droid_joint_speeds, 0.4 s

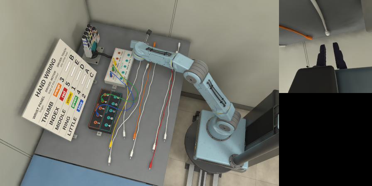R joints 16 37 -3 72 -72 73 -107, 631 -330 53, 2 -76 -64, 100 2 2, 19. Torso joints 236. Base. Camera 468 594 1296, 9 -43 -90, -97 -23 1

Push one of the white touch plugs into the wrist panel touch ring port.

[0.10, 0.10, 0.00, -0.01, 0.02, -0.18, 0.07, 0.74, 0.000, 0.000, 0.000, 0.000]
